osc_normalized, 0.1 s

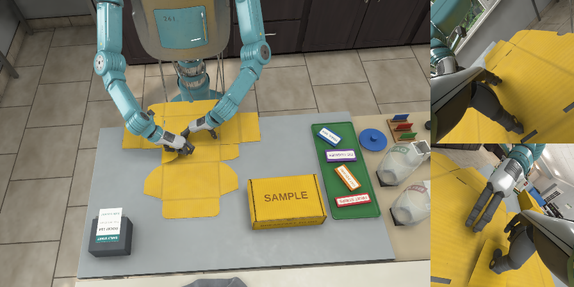R 581 -35 802, 3 10 -99, 29 95 10, 29, tips 15 17 107, 16 77 107, 6 44 74. L 511 40 794, 2 -1 -100, 3 100 -1, 96, tips 16 13 123, 21 -106 124, 2 -112 124. Base. Camera 1277 121 1950, -54 -2 -84, 5 100 -5

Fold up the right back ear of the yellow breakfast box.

[-0.001, -0.070, 0.058, 0.000, 0.000, 0.000, 0.39, 0.000, 0.000, 0.000, 0.000, 0.000, 0.000, 0.000, 0.000, 0.000, 0.000, 0.000, 0.000, 0.000, 0.000, 0.000, -0.79, 0.000, 0.000, 0.000, 0.000, 0.000, 0.000, 0.006, 0.011, -0.003, 0.000, 0.000, 0.000]
